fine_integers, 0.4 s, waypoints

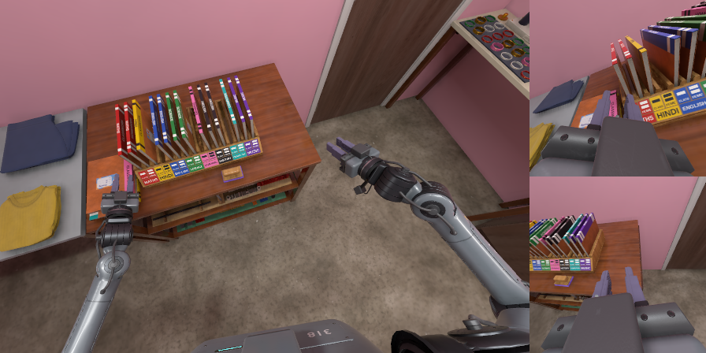R 496 -273 256, 84 33 -43, 37 -93 0, 28. L 517 450 158, 97 16 -20, 3 -85 -52, 28. Base. Camera 215 -8 789, 36 -5 -93, -14 -99 0
49614,-27345,25625,-24587,-4705,-15500,2766,51693,44973,15752,-20992,4205,-16268,2765,0,0,0

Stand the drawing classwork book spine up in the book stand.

49629,-27374,25645,-24594,-4701,-15507,2766,48858,49266,14199,-19092,8189,-12942,2766,0,18,1
